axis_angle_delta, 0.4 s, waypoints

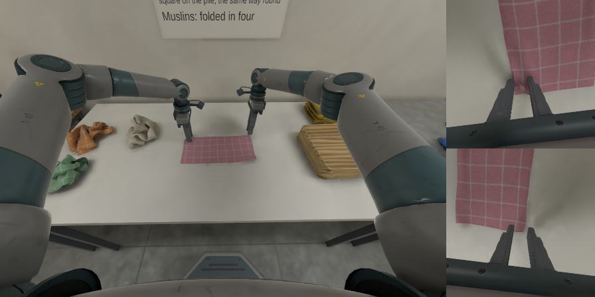R 733 -140 38, -22 9 -97, 98 1 -22, 28. L 702 173 18, -2 -2 -100, -100 -5 2, 28. Base. Head 0 49. Camera 135 0 581, 66 0 -75, 0 -100 0

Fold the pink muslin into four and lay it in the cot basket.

right position: 0.4 0.4 2.6; rotation: -0.37 -0.72 -0.59 8.5
left position: 4.2 3.7 0.5; rotation: 0.56 -0.83 -0.01 1.2
base: 0.0 0.0 0.0
head: 0.0 -0.2
